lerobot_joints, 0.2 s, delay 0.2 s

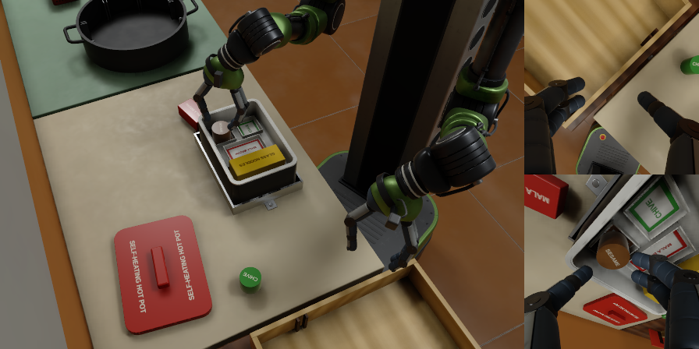R joints -13 -12 132 -37 -92 -108, 439 -205 109, 27 9 -96, -44 90 -4, 45, tips 0 -31 145, 12 31 147, -12 31 147. L joints 16 0 126 41 -97 100, 516 268 155, 40 10 -91, 31 -95 3, 61, tips 0 40 146, 12 -39 147, -12 -39 147. Torso joints 618. Base. Camera 983 417 947, -46 -41 -79, -67 74 0
{"right_j1.pos": -12.7, "right_j2.pos": -12.4, "right_j3.pos": 131.9, "right_j4.pos": -37.3, "right_j5.pos": -91.6, "right_j6.pos": -108.3, "right_grip.pos": 36, "right_thumb_x.pos": 0.0, "right_thumb_y.pos": -31.0, "right_thumb_z.pos": 145.2, "right_index_x.pos": 11.5, "right_index_y.pos": 31.5, "right_index_z.pos": 146.9, "right_middle_x.pos": -11.5, "right_middle_y.pos": 30.5, "right_middle_z.pos": 146.6, "left_j1.pos": 15.7, "left_j2.pos": -0.2, "left_j3.pos": 126.4, "left_j4.pos": 40.8, "left_j5.pos": -96.8, "left_j6.pos": 99.9, "left_grip.pos": 48, "left_thumb_x.pos": 0.0, "left_thumb_y.pos": 39.6, "left_thumb_z.pos": 145.7, "left_index_x.pos": 11.5, "left_index_y.pos": -38.6, "left_index_z.pos": 146.8, "left_middle_x.pos": -11.5, "left_middle_y.pos": -38.7, "left_middle_z.pos": 146.8, "t1.pos": 617.6, "forward.pos": 0.0, "left.pos": 0.0, "turn_left.pos": 0.0}

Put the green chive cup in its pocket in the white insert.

{"right_j1.pos": -2.6, "right_j2.pos": -13.6, "right_j3.pos": 137.3, "right_j4.pos": -39.2, "right_j5.pos": -96.8, "right_j6.pos": -101.4, "right_grip.pos": 37, "right_thumb_x.pos": 0.0, "right_thumb_y.pos": -32.3, "right_thumb_z.pos": 145.1, "right_index_x.pos": 11.5, "right_index_y.pos": 32.2, "right_index_z.pos": 147.0, "right_middle_x.pos": -11.5, "right_middle_y.pos": 30.9, "right_middle_z.pos": 146.6, "left_j1.pos": 2.5, "left_j2.pos": 7.4, "left_j3.pos": 110.7, "left_j4.pos": 40.1, "left_j5.pos": -86.1, "left_j6.pos": 98.6, "left_grip.pos": 49, "left_thumb_x.pos": 0.0, "left_thumb_y.pos": 39.8, "left_thumb_z.pos": 145.7, "left_index_x.pos": 11.5, "left_index_y.pos": -39.0, "left_index_z.pos": 146.8, "left_middle_x.pos": -11.5, "left_middle_y.pos": -39.1, "left_middle_z.pos": 146.9, "t1.pos": 617.5, "forward.pos": 0.0, "left.pos": 0.1, "turn_left.pos": 0.0}
